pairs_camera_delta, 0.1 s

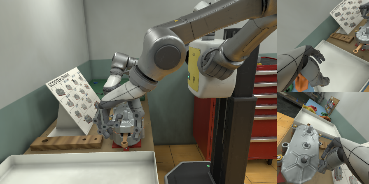R -114 64 956, 7 96 29, -44 29 -85, 0, tips 18 39 123, 19 62 124, 7 48 69, -11 46 62. L -42 103 487, 4 95 30, 96 4 -26, 58, tips 13 -14 134, 26 -88 135, 7 -88 135, -11 -44 71. Base. Camera 1243, -4 -95 -30

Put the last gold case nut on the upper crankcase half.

R: position x=+0 y=+0 z=+0 thumb thumb_x=-1 thumb_y=+6 thumb_z=-2 index index_x=+1 index_y=-5 index_z=-3 middle middle_x=+0 middle_y=+0 middle_z=+0 ring ring_x=+0 ring_y=+0 ring_z=+0 | L: position x=+0 y=+0 z=+0 grip=+1 thumb thumb_x=+0 thumb_y=+0 thumb_z=+0 index index_x=+0 index_y=+0 index_z=+0 middle middle_x=+0 middle_y=-1 middle_z=+0 ring ring_x=+0 ring_y=+0 ring_z=+0 | base forward=+0 left=+0 turn_left=+0.0
